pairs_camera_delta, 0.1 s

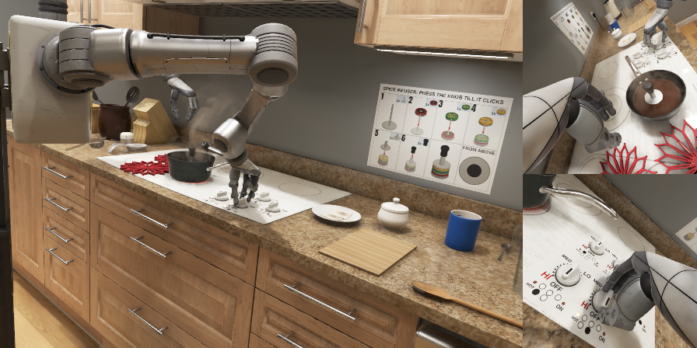R -62 76 1301, -10 96 25, 55 -15 82, 33, tips 14 23 133, 26 67 133, 6 77 135, -11 47 60. L -308 -224 1636, -10 96 25, -96 -16 23, 32, tips 15 -27 134, 25 -75 135, 7 -75 135, -12 -75 132. Base. Camera 424, 10 -96 -25

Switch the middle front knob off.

R: position x=+1 y=+0 z=+0 grip=+16 thumb thumb_x=-1 thumb_y=-6 thumb_z=+0 index index_x=+0 index_y=+17 index_z=+1 middle middle_x=+1 middle_y=+7 middle_z=+0 ring ring_x=+0 ring_y=-1 ring_z=+6 | L: position x=+0 y=+0 z=+0 grip=+1 thumb thumb_x=+0 thumb_y=+0 thumb_z=+0 | base forward=+0 left=+0 turn_left=+0.0
